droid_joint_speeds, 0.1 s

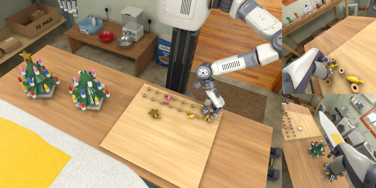R joints 71 83 -40 109 103 -83 -6, 460 -382 383, 0 0 -100, 83 56 0, 11, tips 15 29 124, 15 66 125, 7 44 75, -10 40 66, -21 39 60. L joints 84 53 -127 121 -145 88 -13, 447 320 22, 25 -6 -97, -23 -97 0, 1, tips 15 -34 123, 16 -57 124, 6 -44 70, -10 -40 62, -21 -39 56. Torso joints 720. Base. Camera 1127 301 843, -59 -31 -74, -46 89 0

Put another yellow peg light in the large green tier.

[0.00, 0.00, 0.00, 0.00, 0.00, 0.00, 0.00, 0.89, 0.000, 0.000, 0.000, 0.000, 0.000, 0.000, 0.000, 0.000, 0.000, 0.000, 0.000, 0.000, 0.000, 0.000, 0.000, 0.15, 0.11, 0.06, 0.12, 0.15, 0.02, -0.14, 1.00, 0.001, 0.030, 0.010, 0.000, -0.030, 0.019, 0.000, -0.001, -0.018, 0.001, 0.001, -0.025, 0.000, 0.000, 0.000, 0.001, 0.000, 0.000, 0.00]
